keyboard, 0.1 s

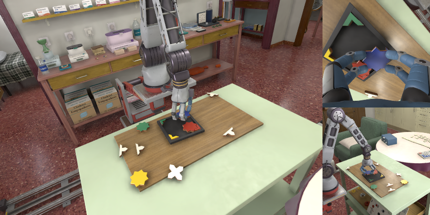R 35 511 664, 1 100 0, 40 0 92, 39, tips 18 -28 131, 18 27 131, -18 27 131, -18 -27 131. Base. Camera 557, -7 57 82, 99 12 0

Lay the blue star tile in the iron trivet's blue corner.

> f1 x15
